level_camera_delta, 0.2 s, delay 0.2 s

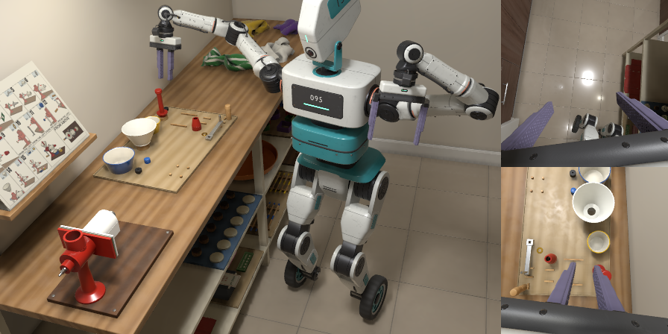R -429 1030 2212, -12 96 -24, -88 1 47, 36. L 368 941 1486, -17 95 -25, -99 -15 8, 128. Base. Camera 1264, -4 56 82, 100 7 0

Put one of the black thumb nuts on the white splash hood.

R475563575519475496500 L500500500500500500500 B500500500
